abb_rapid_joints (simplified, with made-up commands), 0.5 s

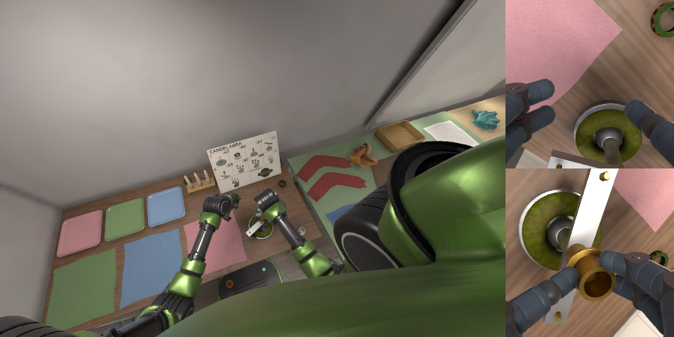R joints -13 -19 108 -13 -107 -37, 331 -163 179, 21 23 -95, 63 71 31, 19, tips 0 -17 144, 12 16 145, -12 23 147. L joints -33 -3 90 16 -50 154, 424 -32 168, 0 0 -100, 60 -80 0, 55, tips 0 37 145, 12 -36 146, -12 -35 146. Torso joints 841. Base. Head -20 58. Camera 95 -22 1073, 50 -18 -85, -34 -94 0
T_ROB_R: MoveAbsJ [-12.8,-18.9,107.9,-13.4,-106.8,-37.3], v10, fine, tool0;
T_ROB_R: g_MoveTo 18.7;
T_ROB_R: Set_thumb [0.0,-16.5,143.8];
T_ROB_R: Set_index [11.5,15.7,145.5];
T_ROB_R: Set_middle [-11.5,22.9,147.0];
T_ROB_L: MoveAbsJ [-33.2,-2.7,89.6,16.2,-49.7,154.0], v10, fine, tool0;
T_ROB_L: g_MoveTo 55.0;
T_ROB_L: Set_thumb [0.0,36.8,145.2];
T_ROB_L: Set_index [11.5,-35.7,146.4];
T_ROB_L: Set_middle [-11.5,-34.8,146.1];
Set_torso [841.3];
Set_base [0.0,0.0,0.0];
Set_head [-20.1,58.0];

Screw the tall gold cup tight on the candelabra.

T_ROB_R: MoveAbsJ [-12.5,-19.2,108.3,-4.7,-110.4,-13.0], v80, fine, tool0;
T_ROB_R: g_MoveTo 0.0;
T_ROB_R: Set_thumb [0.0,0.4,137.0];
T_ROB_R: Set_index [11.5,1.6,140.5];
T_ROB_R: Set_middle [-11.5,-3.4,136.4];
T_ROB_L: MoveAbsJ [-33.3,-2.8,89.7,16.1,-49.6,154.1], v10, fine, tool0;
T_ROB_L: g_MoveTo 55.5;
T_ROB_L: Set_thumb [0.0,37.1,145.2];
T_ROB_L: Set_index [11.5,-35.9,146.4];
T_ROB_L: Set_middle [-11.5,-35.0,145.9];
Set_base [0.1,-0.2,0.0];
Set_head [-20.2,58.1];
